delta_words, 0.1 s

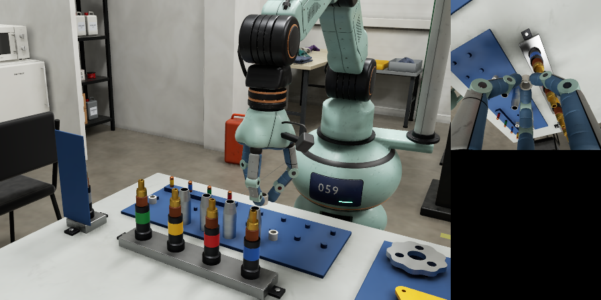R 68 305 682, 0 100 0, -100 0 -8, 13, tips 0 -15 146, 14 7 146, -12 7 146. Base. Camera 469, 1 32 95, 100 -2 0

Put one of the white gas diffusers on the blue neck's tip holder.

R left 14 up 1 near 16 tipaway 0 close 13t500509496i487493493m511492493 B500500500
